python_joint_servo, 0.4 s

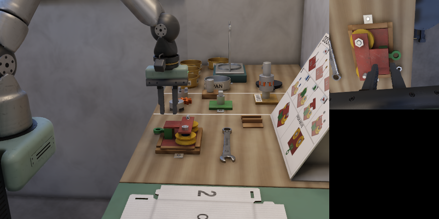R joints 18 39 -53 120 45 44 78, 250 -378 94, 0 0 -100, -3 100 0, 24. Torso joints 525. Camera -811 -531 459, 94 14 -32, 14 -99 -4
arm.servo_j([0.315, 0.674, -0.925, 2.098, 0.793, 0.768, 1.365])
arm.gripper.move(0.024)
torso.move(0.525)

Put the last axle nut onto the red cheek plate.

arm.servo_j([0.341, 0.587, -0.753, 2.134, 0.665, 0.665, 0.777])
torso.move(0.526)
